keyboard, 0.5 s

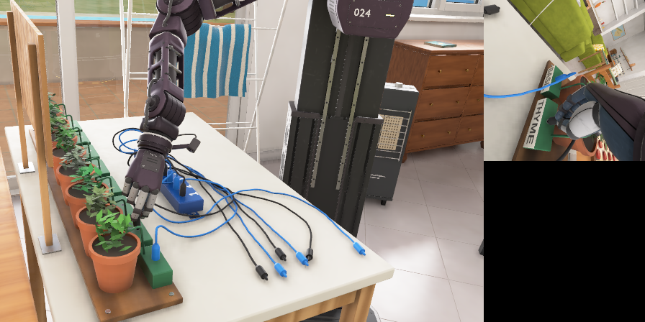R -151 459 764, -30 95 -4, 13 -1 -99, 0, tips 12 37 102, 19 43 103, 3 54 106, -8 35 49, -18 34 44. Base. Camera 536, 4 40 92, 100 -9 0

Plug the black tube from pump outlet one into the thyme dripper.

> r5 s1 z19 thumb 0 -9 2 index 0 5 1 middle 1 6 1 ring 0 0 5 little 0 0 2
